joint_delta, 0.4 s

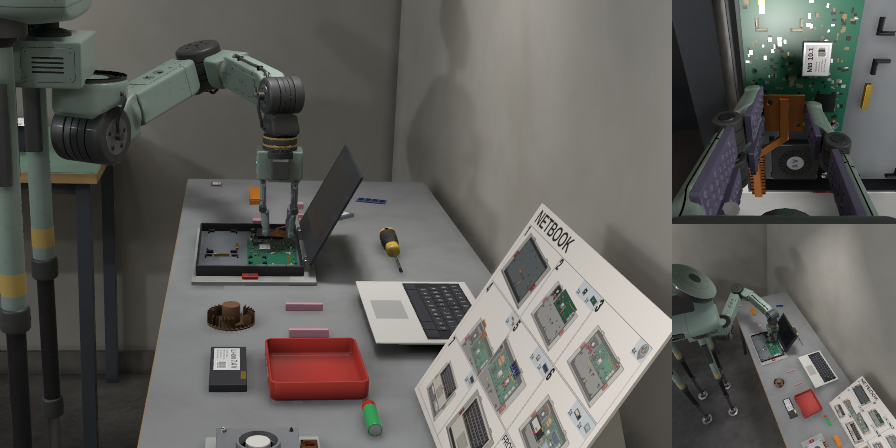R joints -63 103 81 132 -106 -88 20, 569 -33 54, 0 0 -100, -100 0 0, 32. Torso joints 599. Base. Camera 486 -1881 592, 10 96 -28, 99 -9 4

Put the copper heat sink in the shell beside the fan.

R501492515503516506499494 B500500500
